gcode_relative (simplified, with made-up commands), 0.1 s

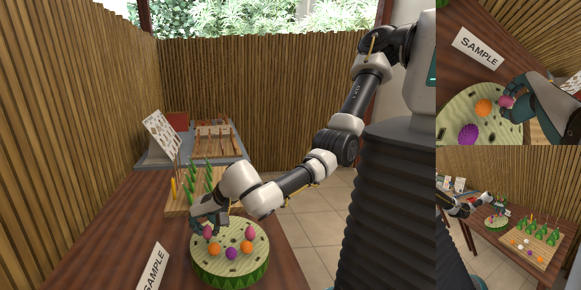R 573 -295 62, -15 -13 -98, 65 -76 1, 25, tips 15 26 124, 24 65 125, 6 66 125, -10 43 56, -22 42 51. Base. Camera 788 150 493, -48 -81 -33, -85 52 -4

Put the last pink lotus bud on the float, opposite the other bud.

G91 G1 X0.3 Y-0.2 Z-2.2 A0.0 B0.0 C0.0 S10.2
